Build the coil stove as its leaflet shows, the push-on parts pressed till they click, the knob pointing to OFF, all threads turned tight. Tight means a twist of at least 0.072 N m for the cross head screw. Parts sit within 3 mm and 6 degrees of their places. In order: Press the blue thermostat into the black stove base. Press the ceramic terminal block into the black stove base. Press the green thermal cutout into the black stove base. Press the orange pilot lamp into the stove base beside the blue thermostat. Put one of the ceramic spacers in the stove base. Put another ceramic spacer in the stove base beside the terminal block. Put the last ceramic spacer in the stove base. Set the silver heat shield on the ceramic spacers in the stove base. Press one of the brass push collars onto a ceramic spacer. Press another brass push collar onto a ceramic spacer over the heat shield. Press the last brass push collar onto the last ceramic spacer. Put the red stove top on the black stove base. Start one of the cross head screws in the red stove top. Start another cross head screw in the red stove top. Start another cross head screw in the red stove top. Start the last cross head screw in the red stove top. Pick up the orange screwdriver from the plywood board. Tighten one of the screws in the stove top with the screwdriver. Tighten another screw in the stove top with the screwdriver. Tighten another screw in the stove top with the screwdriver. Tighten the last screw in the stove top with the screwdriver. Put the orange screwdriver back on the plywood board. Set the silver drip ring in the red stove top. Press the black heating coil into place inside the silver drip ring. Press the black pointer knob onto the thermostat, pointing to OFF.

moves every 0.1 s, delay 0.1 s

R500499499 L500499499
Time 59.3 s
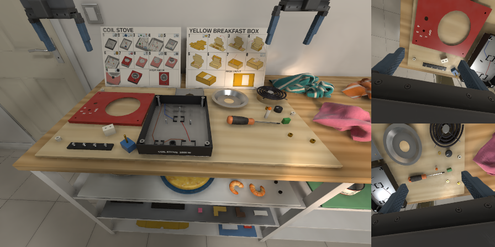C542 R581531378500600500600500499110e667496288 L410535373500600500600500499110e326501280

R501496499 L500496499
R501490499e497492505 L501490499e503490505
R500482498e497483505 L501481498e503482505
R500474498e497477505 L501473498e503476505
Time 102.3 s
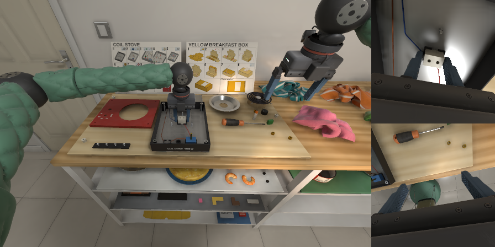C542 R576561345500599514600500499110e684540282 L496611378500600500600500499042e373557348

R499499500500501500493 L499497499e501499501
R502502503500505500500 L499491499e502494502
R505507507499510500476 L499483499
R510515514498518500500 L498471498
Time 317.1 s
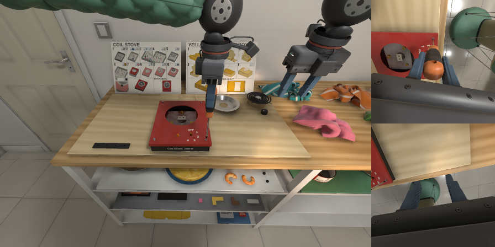C542 R576557343500599514600500499050e684521273 L519562340503600500500500400032e392488337

L498499498500441500500e509471484
L498498499500440500500
L499498499500440500500e515468482
L500499498500440500500
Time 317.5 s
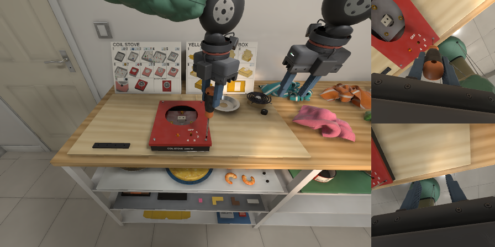C542 R576557343500599514600500499050e683521273 L518562340502600502576500435032e396474329

L500498498501439500500e520466478
L499498498500438500500e522465476
L499498499500438500500
L500498499500439500500e527468474
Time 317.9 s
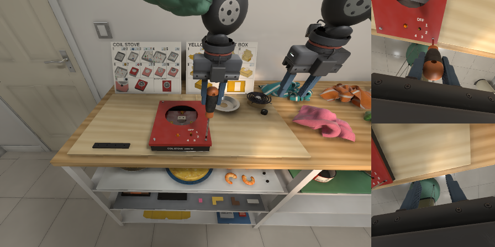C542 R576557343500599514600500499050e683521273 L519562340499600502598500519032e404459318

L500499499501440500500
L499500499501450500500e527475477
L498504499500475500500
L498506499500507500500
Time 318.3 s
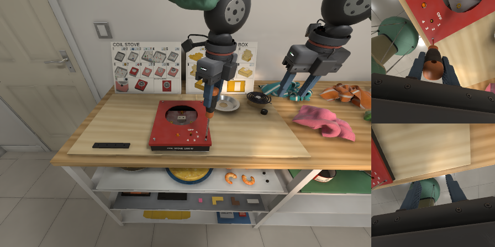C542 R576557343500599514600500499050e683521274 L519562340497600502558500582032e412448308

L498504500500535500500e489524527
L498502500500553500500e481534535
L498501500500561499500e478539537
L498501499500564499500
